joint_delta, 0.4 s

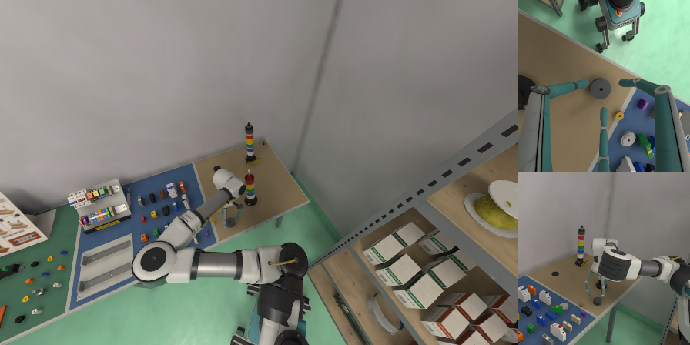R joints 115 -24 99 137 75 89 31, 378 -374 58, -3 22 -97, 78 61 11, 69, tips 0 -40 200, 36 20 200, -36 21 200. Torso joints 233. Base. Head -74 53. Camera 131 -77 948, 17 -58 -80, -96 -28 0

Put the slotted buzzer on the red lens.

R469508532501549486485499t500500500i499500500m500499500 B500500500
